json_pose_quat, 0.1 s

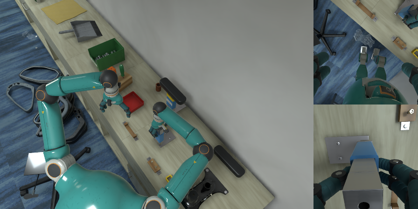R 522 -53 136, 0 1 -100, -87 50 1, 30, tips 0 -24 145, 12 23 146, -12 23 146. L 398 120 403, 0 0 -100, 11 -99 0, 109, tips 0 64 146, 12 -62 147, -12 -62 147. Base. Camera -114 -312 1355, 54 23 -81, 41 -91 1
{"right": {"position": [0.522, -0.053, 0.136], "rotation": [0.001, -0.501, 0.865, 0.004], "gripper": 0.030, "thumb": [0.000, -0.024, 0.145], "index": [0.012, 0.023, 0.146], "middle": [-0.012, 0.023, 0.146]}, "left": {"position": [0.398, 0.120, 0.403], "rotation": [0.002, -0.999, -0.054, -0.001], "gripper": 0.109, "thumb": [0.000, 0.064, 0.146], "index": [0.012, -0.062, 0.147], "middle": [-0.012, -0.062, 0.147]}, "base": [0.000, 0.000, 0.000]}

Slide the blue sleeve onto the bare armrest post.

{"right": {"position": [0.522, -0.053, 0.149], "rotation": [0.000, -0.502, 0.865, 0.003], "gripper": 0.035, "thumb": [0.000, -0.027, 0.145], "index": [0.012, 0.027, 0.146], "middle": [-0.012, 0.027, 0.146]}, "left": {"position": [0.390, 0.080, 0.367], "rotation": [-0.001, -0.994, -0.107, 0.002], "gripper": 0.094, "thumb": [0.000, 0.057, 0.146], "index": [0.012, -0.051, 0.147], "middle": [-0.012, -0.051, 0.147]}}
